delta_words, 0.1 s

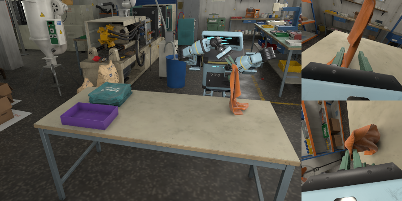R 576 440 1495, 53 71 -46, -76 64 10, 10. L 634 596 1589, -16 18 -97, -99 0 17, 41. Base. Camera 788, -1 43 90, 100 3 0

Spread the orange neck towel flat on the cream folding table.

R right 0 tipaway 0 close 3 B500500500
